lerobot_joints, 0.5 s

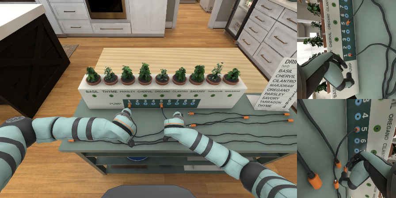R joints 29 25 -49 100 18 -112 67, 471 -185 815, 11 -64 -76, 99 17 0, 8, tips 14 24 91, 15 54 91, 5 36 62. L joints 55 40 -75 120 49 -124 89, 444 133 897, 29 57 -77, -89 45 0, 8, tips 14 -25 90, 15 -54 91, 5 -37 62. Torso joints 286. Base. Head 0 45. Camera 117 0 1411, 65 0 -76, 0 -100 0
{"right_j1.pos": 29.0, "right_j2.pos": 24.6, "right_j3.pos": -48.9, "right_j4.pos": 100.2, "right_j5.pos": 18.4, "right_j6.pos": -112.4, "right_j7.pos": 66.9, "right_grip.pos": 10, "right_thumb_x.pos": 14.4, "right_thumb_y.pos": 24.5, "right_thumb_z.pos": 90.6, "right_index_x.pos": 14.7, "right_index_y.pos": 54.4, "right_index_z.pos": 91.5, "right_middle_x.pos": 5.3, "right_middle_y.pos": 36.4, "right_middle_z.pos": 62.4, "left_j1.pos": 55.4, "left_j2.pos": 39.6, "left_j3.pos": -75.1, "left_j4.pos": 120.0, "left_j5.pos": 49.2, "left_j6.pos": -123.7, "left_j7.pos": 88.6, "left_grip.pos": 10, "left_thumb_x.pos": 14.4, "left_thumb_y.pos": -24.9, "left_thumb_z.pos": 90.0, "left_index_x.pos": 15.0, "left_index_y.pos": -53.8, "left_index_z.pos": 91.4, "left_middle_x.pos": 5.4, "left_middle_y.pos": -36.8, "left_middle_z.pos": 61.9, "t1.pos": 286.1, "forward.pos": 0.0, "left.pos": 0.0, "turn_left.pos": 0.0, "pan.pos": 0.0, "tilt.pos": 44.6}

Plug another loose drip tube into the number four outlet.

{"right_j1.pos": 31.8, "right_j2.pos": 31.4, "right_j3.pos": -55.3, "right_j4.pos": 100.4, "right_j5.pos": 17.2, "right_j6.pos": -97.8, "right_j7.pos": 60.4, "right_grip.pos": 10, "right_thumb_x.pos": 14.2, "right_thumb_y.pos": 24.5, "right_thumb_z.pos": 90.5, "right_index_x.pos": 14.7, "right_index_y.pos": 54.6, "right_index_z.pos": 91.5, "right_middle_x.pos": 5.3, "right_middle_y.pos": 36.5, "right_middle_z.pos": 63.0, "left_j1.pos": 55.4, "left_j2.pos": 39.6, "left_j3.pos": -75.1, "left_j4.pos": 120.0, "left_j5.pos": 49.2, "left_j6.pos": -123.7, "left_j7.pos": 88.6, "left_grip.pos": 10, "left_thumb_x.pos": 14.3, "left_thumb_y.pos": -24.8, "left_thumb_z.pos": 90.0, "left_index_x.pos": 15.0, "left_index_y.pos": -53.0, "left_index_z.pos": 91.4, "left_middle_x.pos": 5.4, "left_middle_y.pos": -36.9, "left_middle_z.pos": 61.9, "t1.pos": 286.1, "forward.pos": 0.0, "left.pos": 0.0, "turn_left.pos": 0.0, "pan.pos": 0.0, "tilt.pos": 44.5}
